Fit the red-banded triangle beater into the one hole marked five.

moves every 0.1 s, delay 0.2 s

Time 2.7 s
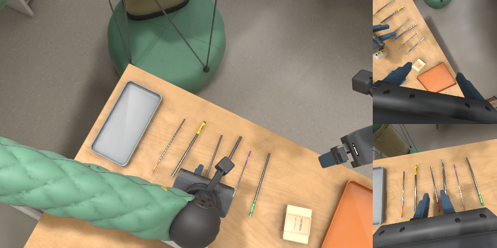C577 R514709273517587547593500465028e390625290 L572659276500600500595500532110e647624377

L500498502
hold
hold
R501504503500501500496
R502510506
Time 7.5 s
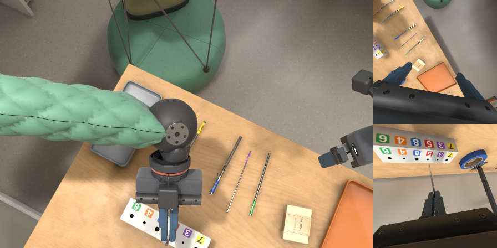C577 R493683240497552415600500497004e376612302 L572659276500600500595500532110e647624377

R500503501
R500502501
hold
hold
hold
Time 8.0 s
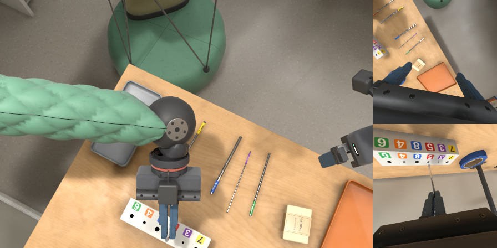C577 R493685240497550414600500497004e377613301 L572659276500600500595500532110e647624377

hold
hold
hold
R501498501
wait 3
R499499500
R498500499
R499500500
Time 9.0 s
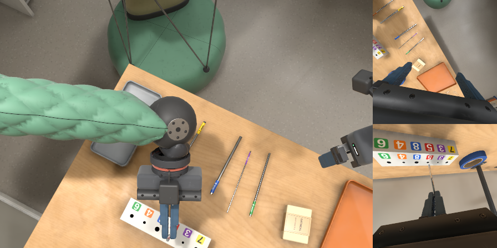C577 R493685240497550414600500497004e377613301 L572659276500600500595500532110e647624377

R500500501
hold
hold
hold
R500501501
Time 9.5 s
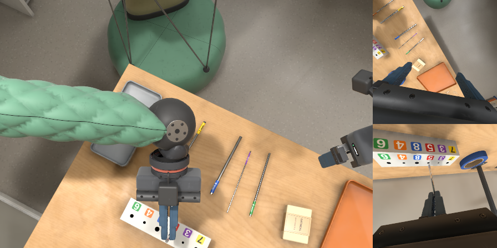C577 R493686240497550414600500497004e377613301 L572659276500600500595500532110e647624377

R500503501
R499503501
R499502501
R500502501
R500502502
R500505502
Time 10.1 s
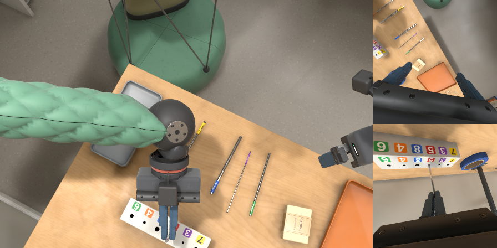C577 R493688240497550414600500497004e377614300 L572659276500600500595500532110e647624377

R500509501
R500512501
R500512501
R500511501
R499510501
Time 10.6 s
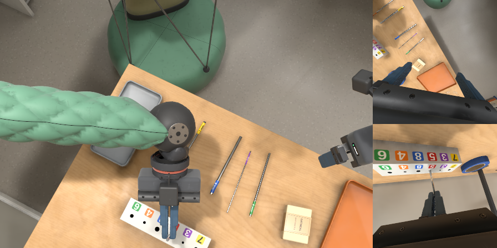C577 R493693240497550414600500497004e378617298 L572659276500600500595500532110e647624377

R499506501
R500502501
R500500501
R500500501
hold
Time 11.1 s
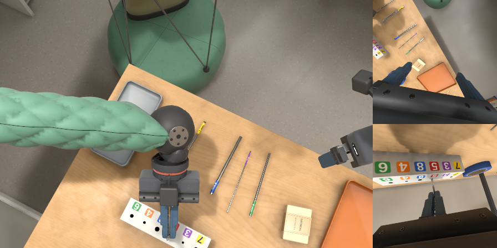C577 R493697240497550413600500497004e379619297 L572659277500600500595500532110e647624377

hold
R500500501500500500518
hold
hold
hold
hold
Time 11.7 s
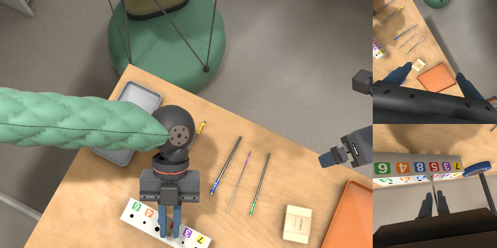C577 R493698240497550413600500497022e379619297 L572659276500600500595500532110e647624377

hold
R500494506500500500540
R500488515500500500540e503493502
R500480525500500500540
R501473533500500500540
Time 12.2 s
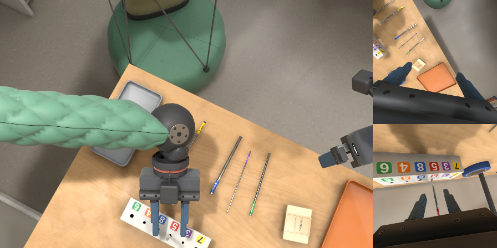C577 R493696243497550413600500497062e379617298 L572659276500600500595500532110e647624377

R501471537500500500540
R501471537500500500540
R501474533500500500525e503484508
R500479527e504486507
R500485518
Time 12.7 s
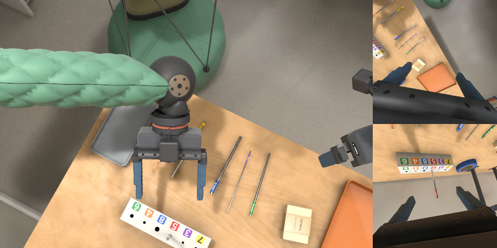C577 R494681261498550413600500498105e377608304 L572659277500600500595500532110e647624377

R500493509
hold
hold
hold
hold
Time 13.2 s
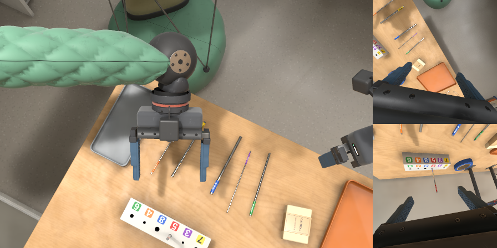C577 R494678266498550413600500498110e378605306 L572659276500600500595500532110e647624377

hold
R500498501
hold
hold
hold
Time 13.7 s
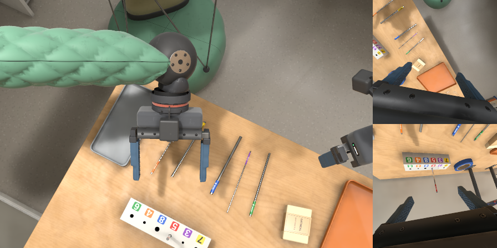C577 R494678266498550413600500498110e378605306 L572659277500600500595500532110e647624377

hold
hold
hold
hold
hold
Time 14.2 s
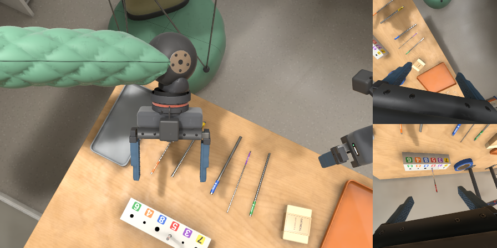C577 R494678266498550413600500498110e378605306 L572659277500600500595500532110e647624377

done
